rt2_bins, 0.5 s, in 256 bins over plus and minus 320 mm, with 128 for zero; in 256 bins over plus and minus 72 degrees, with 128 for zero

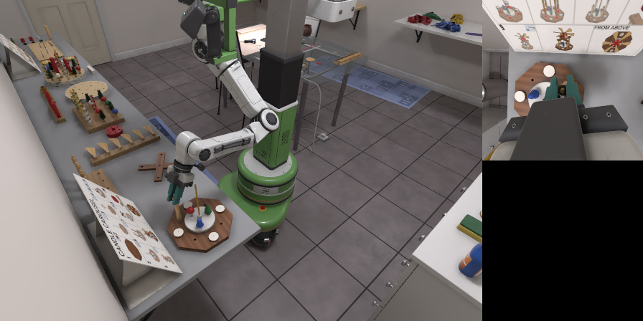R 695 272 906, 48 12 -87, 23 -97 0, 18. Base. Camera 952 977 1718, -48 -58 -66, -78 63 1

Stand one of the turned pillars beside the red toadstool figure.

0 128 128 126 128 128 128 169 128 128 128
